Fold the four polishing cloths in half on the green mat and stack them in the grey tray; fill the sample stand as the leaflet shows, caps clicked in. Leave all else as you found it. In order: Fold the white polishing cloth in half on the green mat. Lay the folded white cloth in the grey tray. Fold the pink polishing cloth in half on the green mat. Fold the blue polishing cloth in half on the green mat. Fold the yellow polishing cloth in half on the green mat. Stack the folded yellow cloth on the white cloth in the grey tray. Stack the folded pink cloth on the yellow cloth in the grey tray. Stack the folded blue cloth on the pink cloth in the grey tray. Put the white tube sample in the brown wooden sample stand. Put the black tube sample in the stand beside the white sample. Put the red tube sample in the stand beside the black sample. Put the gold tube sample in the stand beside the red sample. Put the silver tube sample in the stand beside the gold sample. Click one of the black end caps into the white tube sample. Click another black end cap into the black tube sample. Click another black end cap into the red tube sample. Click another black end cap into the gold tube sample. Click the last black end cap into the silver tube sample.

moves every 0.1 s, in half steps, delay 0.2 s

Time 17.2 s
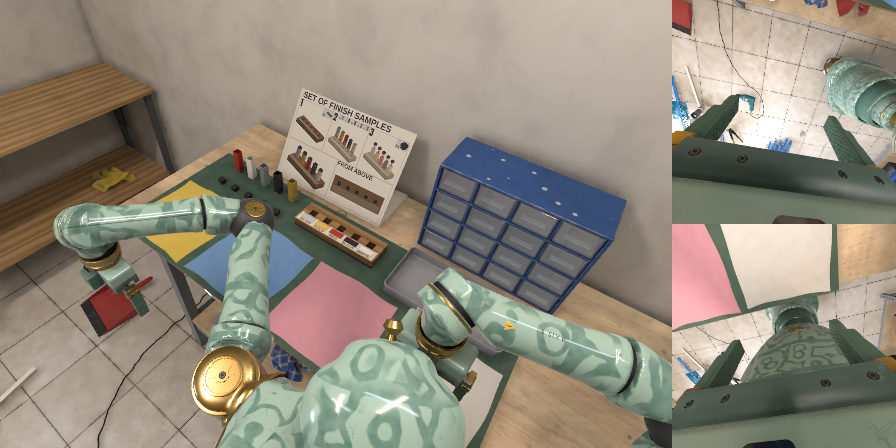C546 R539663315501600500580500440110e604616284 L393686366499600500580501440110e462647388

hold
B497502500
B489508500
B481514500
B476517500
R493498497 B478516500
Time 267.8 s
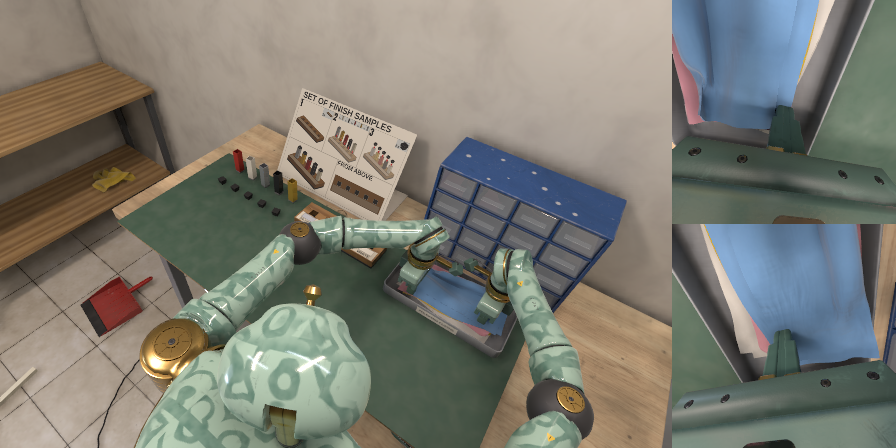C546 R598717376501600502561498579000e592660302 L556719398500600500439500421000e485660386

hold
R499494498 L499488498
R500484500 L496474498500500500510
R500472500 L493454497500500500506
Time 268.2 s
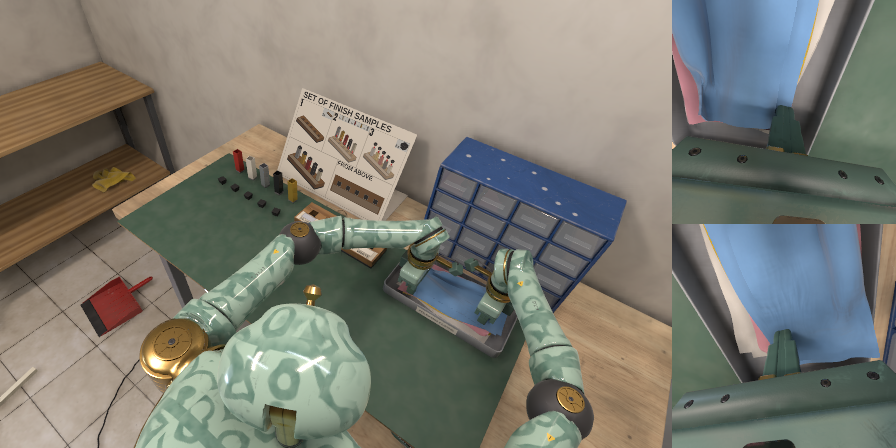C546 R598717376501600502561498579000e592660303 L556718398500600500439500421000e485660386

R497460499499500498510 L489436497500498500500
R498454497497500499507 L475426501500494500509
R496452493498500501504 L458424507500492500515
R494450487 L444438511500490500500
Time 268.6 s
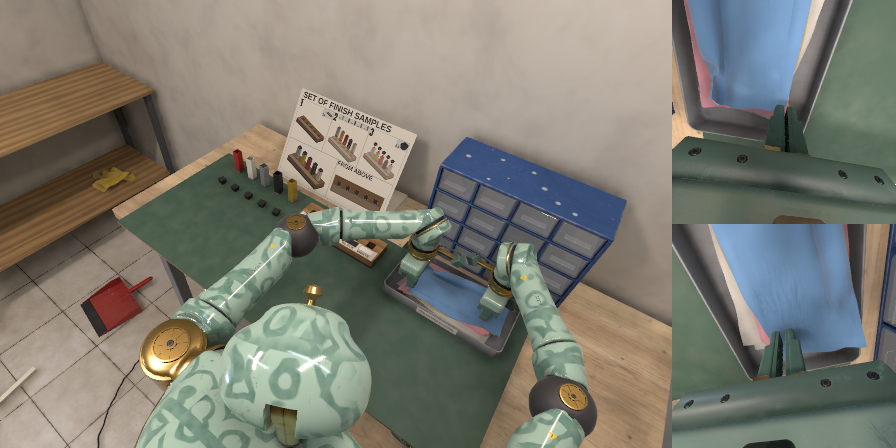C546 R598710376502600501561498579008e592656303 L554706398500600500441500419011e482653387

R493450481498500501505 L437454515500490500504
R492454475 L434470515501488502500
R488458472498500501506 L434478515499488503503
R487464471498500501500 L432484516498486501500
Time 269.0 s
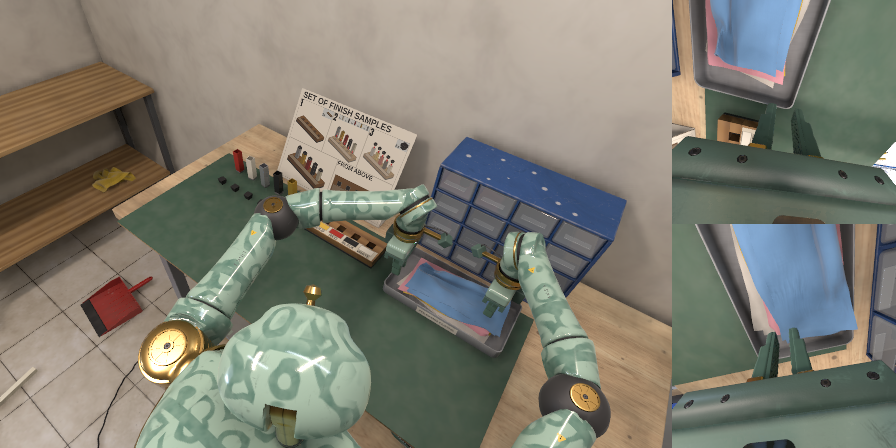C546 R597700372501600500561499579015e594650300 L541696401500600501447501415021e470647393

R487468471498500501505 L429484518500486500503
R484472470 L425486520500488500500
R483472468500500500506 L424488521500488500503
R481474465 L419490521498486501500
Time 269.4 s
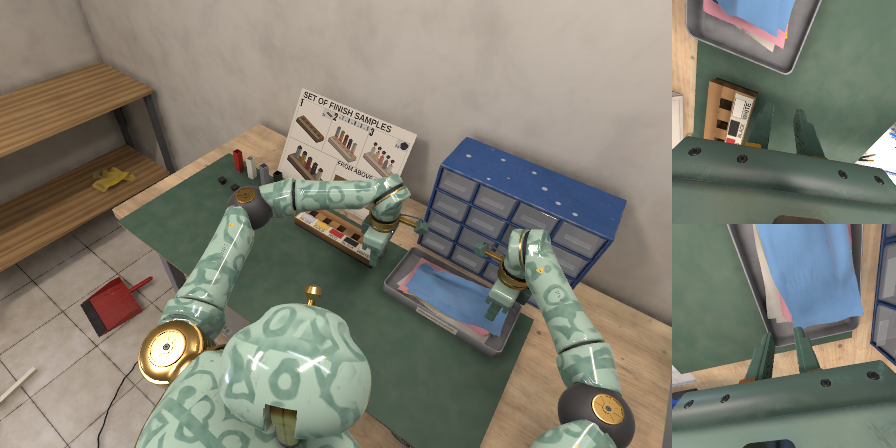C546 R594693366501600499561500579026e597646295 L527693404500600501455501411027e456646397

R480474460498500501505 L416490523499486503504
R477478458 L411492524501486502500
R477482458500500500505 L411494524500488500500
R477484458 L412494526500488500500
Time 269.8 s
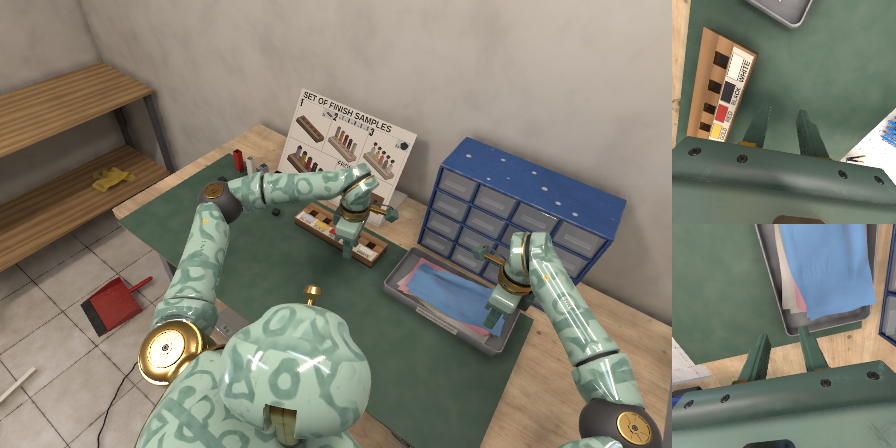C546 R590688358501600499561500579037e601643288 L510691409500600500464500407034e439645399

R478486460 L419496524498488501503
R482492467 L436498518499492503500
R488496477 L455498511501494502500
L477498505
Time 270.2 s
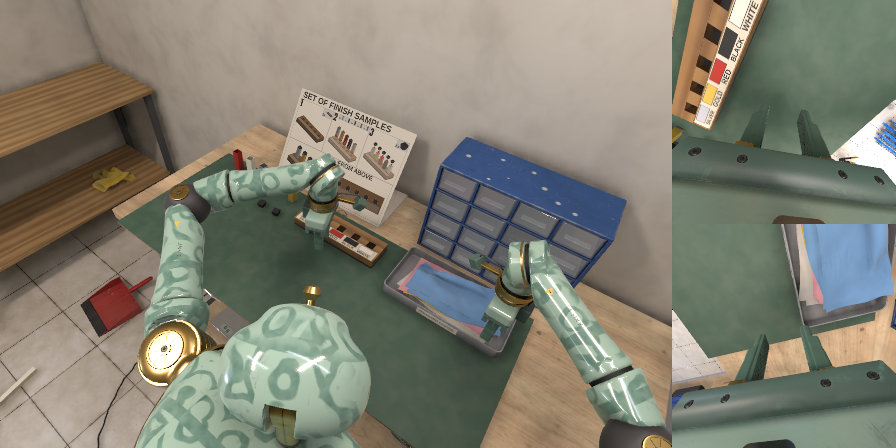C546 R585686351501600500561500579042e604642282 L493691414500600500472500404037e424646397

R498500497498500501503
hold
R499500498
hold
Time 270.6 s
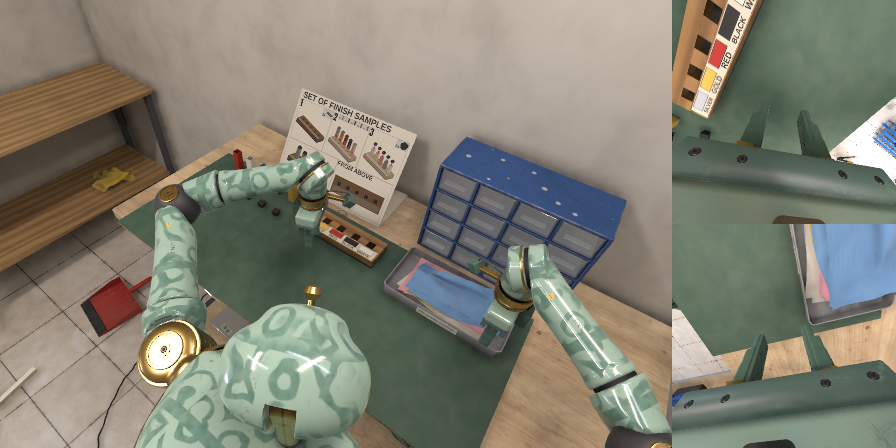C546 R585686349501600499561500579045e604642281 L491691415500600500473500404037e422647397

hold
hold
R508502505501500502496
R516504514501500502489
R529512524502500499500
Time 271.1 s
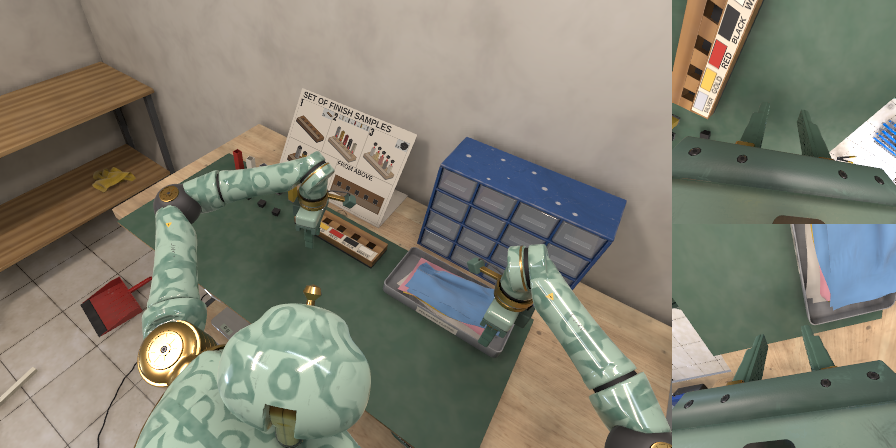C546 R585686349501600499561501579045e604642281 L491691415500600500473500404037e422647397

R537518534502500499491
R544524537502500499500
R544528537502500499491
R543534535503498498500
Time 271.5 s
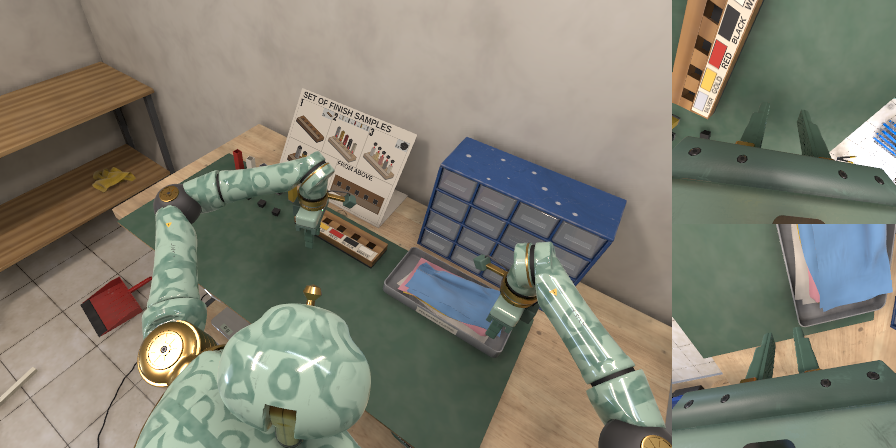C546 R591689355500600500561500579025e603644285 L491691415500600501473500404037e422647397

R540536534503500498493
R539538533
R535542530502500499500
R532548530
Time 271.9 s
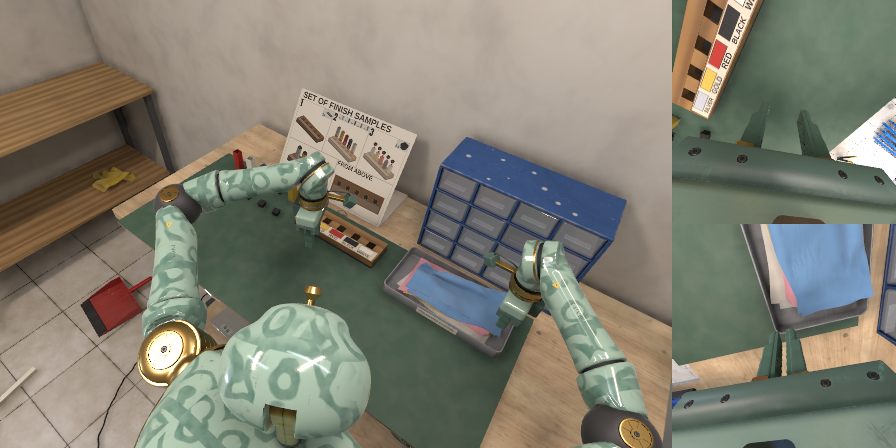C546 R600696362500600501561499579007e600648291 L491691415500600501473500404037e422647397

R530554526502500499492
R520554518
R512550509
R505540504
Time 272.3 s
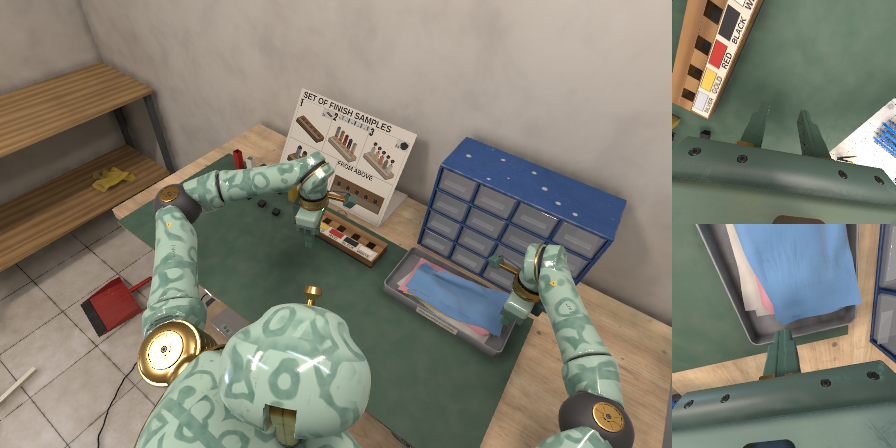C546 R607706368500600501561499579000e598654296 L491691415500600501473500404037e422647397

R501528502
R500514500
hold
hold
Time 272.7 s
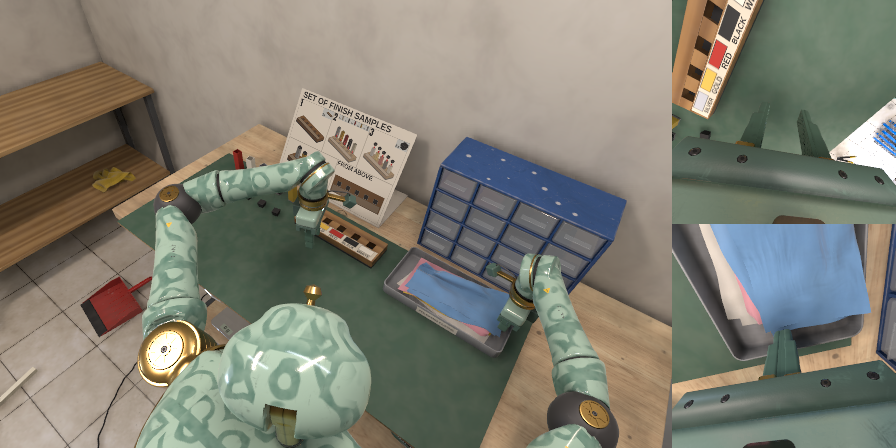C546 R608714369500600502561498579000e597658297 L491691415500600501473500404037e422647397

hold
R497502499
R497508499
R500514500
R500514500
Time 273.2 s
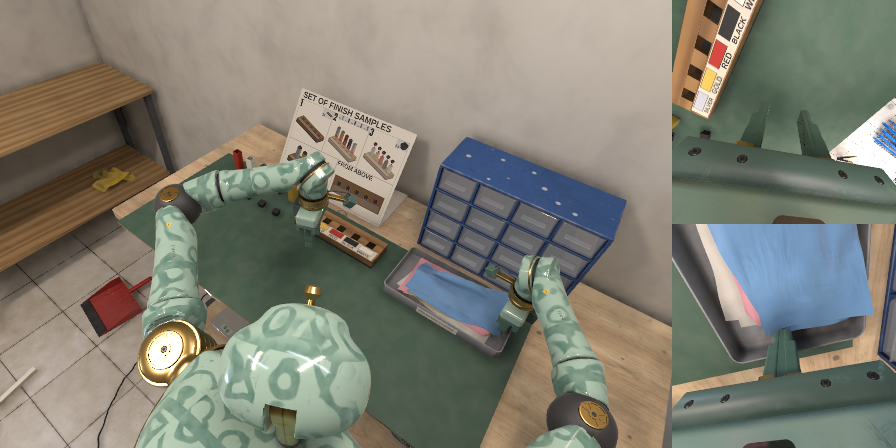C546 R608715369501600502561498579000e597659297 L491691415500600500473500404037e422647397

R500510500
R499506498
hold
hold
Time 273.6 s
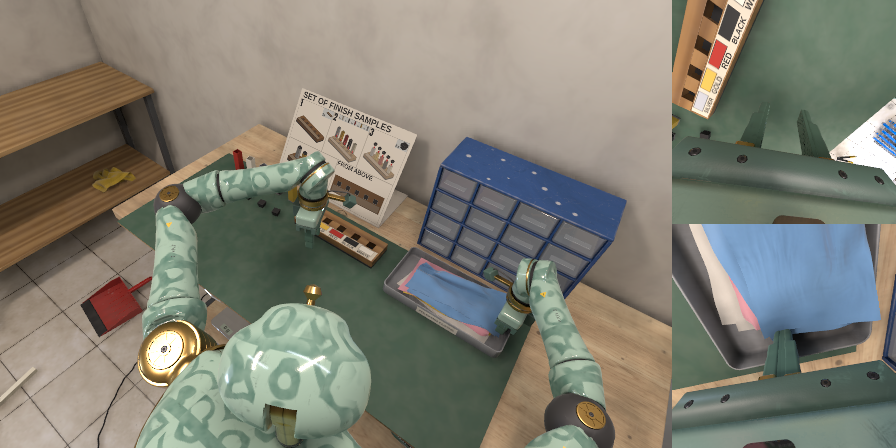C546 R608717370501600502561498579000e597660297 L491691415500600500473500404037e422647397

R500500500
R500502500
R499502498
hold
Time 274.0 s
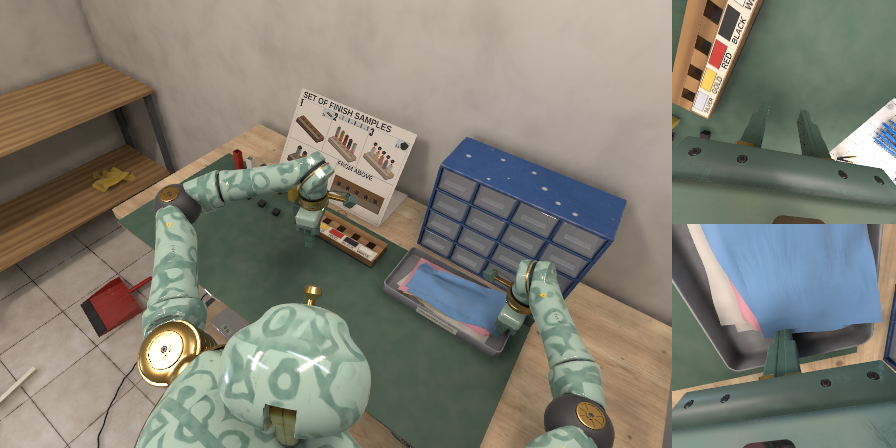C546 R608718370501600502561498579000e597660297 L491691415500600500473500404037e422647397

R498500497
R497502495
R493502493
R493500493
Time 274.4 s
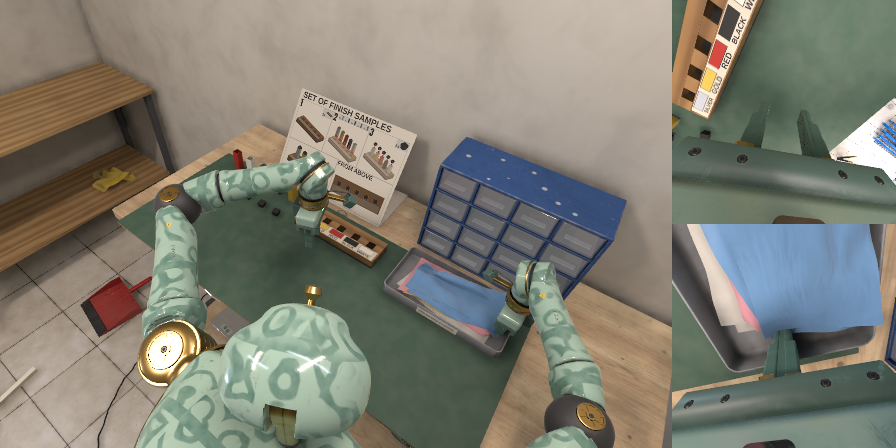C546 R607718369501600502561498579000e598661296 L491691415500600500473500404037e422647397

R493500493
R495500491
R494500490
R494500490
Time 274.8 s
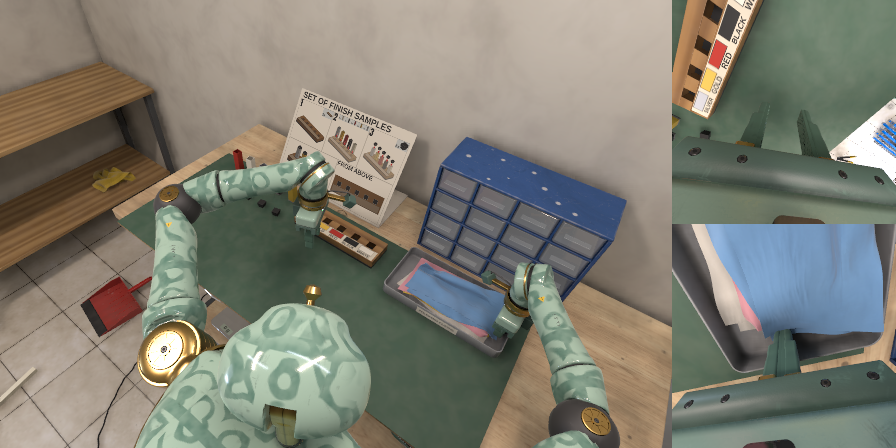C546 R606719368501600502561498579000e599661294 L491691415500600500473500404037e422647397

R493500493
R493500493
R494500494
R497500495
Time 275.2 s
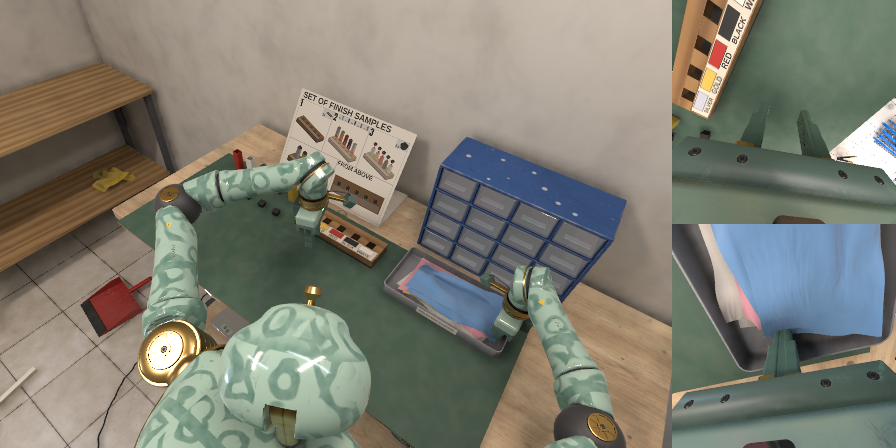C546 R605719366501600502561498579000e600661293 L491691415500600500473500404037e422647397

hold
hold
hold
R499488498
R500474500
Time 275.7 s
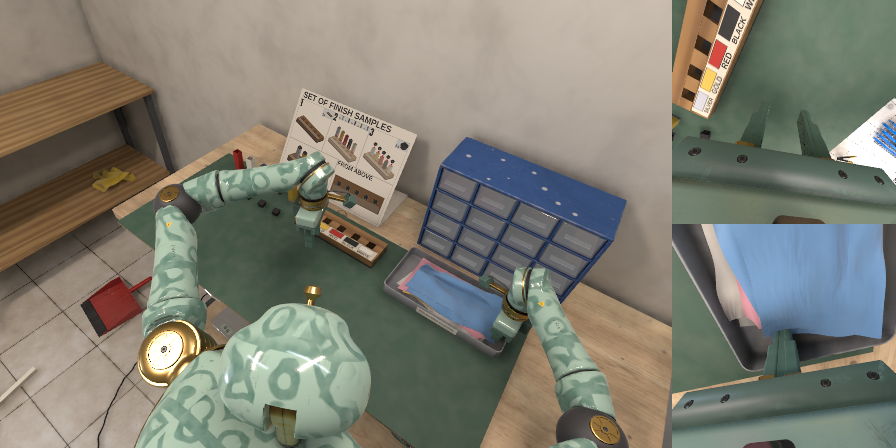C546 R605719366501600502561498579000e601661292 L491691415500600500473500404037e422647397

R500456500
R497442499500500500512
R491430494
R484426486498500501511
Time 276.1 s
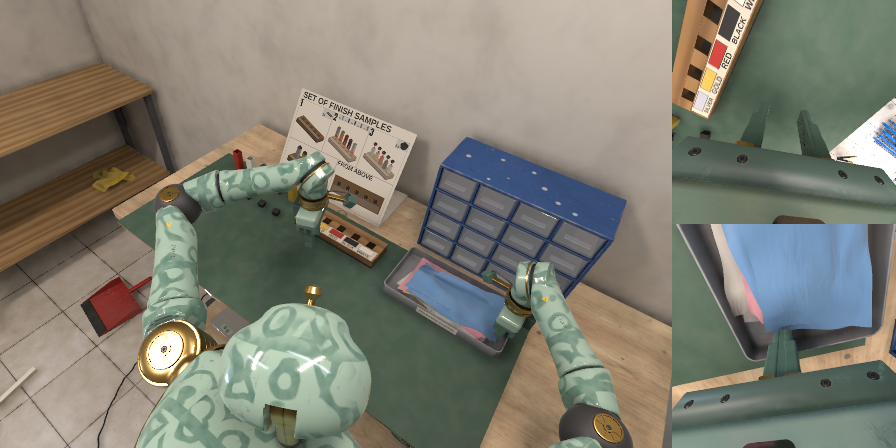C546 R605711366501600502561498579012e600656292 L491691415500600500473500404037e422647397

R476428477497500502500
R471436471496498500513
R467448466
R465456463498500501514
